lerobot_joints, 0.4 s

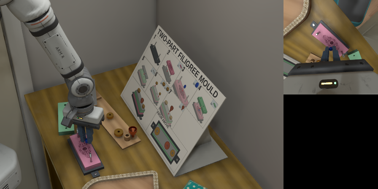R joints 37 22 138 0 19 -51, 340 -210 63, 1 -1 -100, -23 97 -1, 12. Torso joints 475. Base. Camera -438 -882 1093, 65 40 -65, 52 -86 0
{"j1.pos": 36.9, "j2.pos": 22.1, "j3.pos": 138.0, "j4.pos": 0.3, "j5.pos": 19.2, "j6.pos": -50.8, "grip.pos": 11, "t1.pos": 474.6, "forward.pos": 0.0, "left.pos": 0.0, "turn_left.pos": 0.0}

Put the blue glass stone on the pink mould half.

{"j1.pos": 38.1, "j2.pos": 23.8, "j3.pos": 139.7, "j4.pos": 0.1, "j5.pos": 16.2, "j6.pos": -49.5, "grip.pos": 8, "t1.pos": 474.6, "forward.pos": 0.0, "left.pos": 0.0, "turn_left.pos": 0.0}
